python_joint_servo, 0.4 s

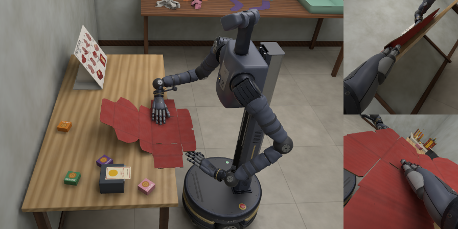R joints 9 33 -22 95 84 -73 -72, 416 -143 741, -1 27 -96, 7 96 27, 30, tips 55 104 74, 27 143 98, 5 155 100, -18 145 97, -40 123 85. L joints -42 17 8 95 135 -53 -138, 270 221 692, 62 -42 -66, -44 52 -74, 29, tips 55 -104 74, 26 -144 96, 5 -153 102, -17 -145 97, -40 -123 85. Torso joints 683. Base. Camera 607 1453 2069, -12 -77 -62, -99 12 4
right.servo_j([0.160, 0.574, -0.377, 1.659, 1.463, -1.268, -1.264])
right.gripper.move(0.030)
right.move_thumb(0.055, 0.104, 0.074)
right.move_index(0.027, 0.143, 0.098)
right.move_middle(0.005, 0.155, 0.100)
right.move_ring(-0.018, 0.145, 0.097)
right.move_little(-0.040, 0.123, 0.085)
left.servo_j([-0.741, 0.303, 0.146, 1.665, 2.352, -0.928, -2.406])
left.gripper.move(0.029)
left.move_thumb(0.055, -0.104, 0.074)
left.move_index(0.026, -0.144, 0.096)
left.move_middle(0.005, -0.153, 0.102)
left.move_ring(-0.017, -0.145, 0.097)
left.move_little(-0.040, -0.123, 0.085)
torso.move(0.683)
base.move(0.000, 0.000, 0.000)

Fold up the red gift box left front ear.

right.servo_j([0.171, 0.578, -0.402, 1.650, 1.411, -1.273, -1.230])
right.gripper.move(0.015)
right.move_index(0.028, 0.142, 0.097)
right.move_middle(0.003, 0.141, 0.113)
right.move_ring(-0.018, 0.136, 0.106)
right.move_little(-0.040, 0.122, 0.086)
left.servo_j([-0.857, 0.569, 0.093, 1.966, 2.246, -0.689, -2.070])
left.move_thumb(0.055, -0.105, 0.074)
left.move_index(0.027, -0.143, 0.097)
torso.move(0.682)
